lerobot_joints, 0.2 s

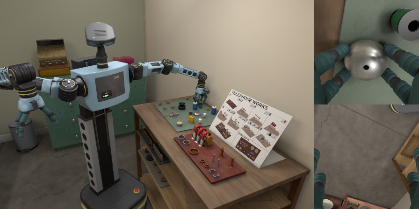R joints 60 125 -38 121 119 -103 -83, 250 -458 312, -1 1 -100, 0 100 1, 112, tips 19 -66 131, 19 66 131, -19 66 131, -19 -66 131. L joints 83 89 -111 44 -69 70 -150, 274 744 32, 0 0 -100, -20 -98 0, 40, tips 19 27 130, 19 -29 131, -19 -29 131, -19 28 131. Torso joints 692. Base. Camera 1103 -671 735, -62 67 -41, 74 68 -1
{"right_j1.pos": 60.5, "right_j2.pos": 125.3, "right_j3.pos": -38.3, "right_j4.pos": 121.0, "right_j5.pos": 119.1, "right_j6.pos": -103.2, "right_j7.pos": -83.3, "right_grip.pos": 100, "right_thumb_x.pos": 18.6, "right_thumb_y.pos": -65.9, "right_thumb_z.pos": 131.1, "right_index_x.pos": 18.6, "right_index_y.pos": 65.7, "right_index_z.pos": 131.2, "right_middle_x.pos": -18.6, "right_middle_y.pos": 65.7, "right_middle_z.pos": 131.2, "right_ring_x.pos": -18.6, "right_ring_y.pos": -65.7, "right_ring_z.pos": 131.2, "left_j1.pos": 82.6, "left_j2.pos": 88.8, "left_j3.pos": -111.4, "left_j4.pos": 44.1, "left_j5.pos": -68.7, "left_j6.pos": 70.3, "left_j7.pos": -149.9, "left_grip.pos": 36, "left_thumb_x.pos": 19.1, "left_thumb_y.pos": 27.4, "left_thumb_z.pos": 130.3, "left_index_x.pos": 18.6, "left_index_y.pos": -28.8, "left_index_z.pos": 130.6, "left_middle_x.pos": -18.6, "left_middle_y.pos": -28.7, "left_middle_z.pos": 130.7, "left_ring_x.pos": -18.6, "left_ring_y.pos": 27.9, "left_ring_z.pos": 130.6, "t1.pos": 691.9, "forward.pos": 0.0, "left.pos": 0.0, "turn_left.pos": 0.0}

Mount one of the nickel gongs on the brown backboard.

{"right_j1.pos": 60.5, "right_j2.pos": 125.4, "right_j3.pos": -38.4, "right_j4.pos": 121.0, "right_j5.pos": 119.1, "right_j6.pos": -103.1, "right_j7.pos": -83.3, "right_grip.pos": 100, "right_thumb_x.pos": 18.6, "right_thumb_y.pos": -65.8, "right_thumb_z.pos": 131.2, "right_index_x.pos": 18.6, "right_index_y.pos": 65.7, "right_index_z.pos": 131.2, "right_middle_x.pos": -18.6, "right_middle_y.pos": 65.7, "right_middle_z.pos": 131.2, "right_ring_x.pos": -18.6, "right_ring_y.pos": -65.7, "right_ring_z.pos": 131.2, "left_j1.pos": 88.4, "left_j2.pos": 94.2, "left_j3.pos": -104.0, "left_j4.pos": 52.8, "left_j5.pos": -80.3, "left_j6.pos": 77.8, "left_j7.pos": -144.0, "left_grip.pos": 22, "left_thumb_x.pos": 18.8, "left_thumb_y.pos": 20.9, "left_thumb_z.pos": 129.0, "left_index_x.pos": 18.6, "left_index_y.pos": -19.1, "left_index_z.pos": 128.8, "left_middle_x.pos": -18.6, "left_middle_y.pos": -16.3, "left_middle_z.pos": 128.0, "left_ring_x.pos": -18.6, "left_ring_y.pos": 17.6, "left_ring_z.pos": 128.2, "t1.pos": 692.0, "forward.pos": 0.1, "left.pos": -0.1, "turn_left.pos": 0.0}
